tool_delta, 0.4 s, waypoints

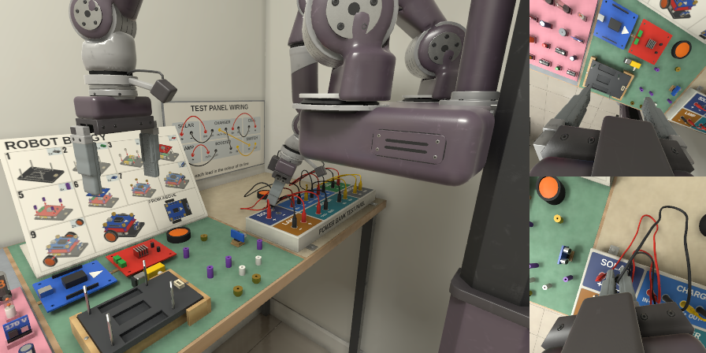R 24 277 749, -36 93 8, 22 0 98, 11. L -222 125 437, 0 100 0, 47 0 88, 94. Base. Camera 358, 0 27 96, 100 -1 0

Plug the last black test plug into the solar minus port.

R485500495500499500491 L500500500
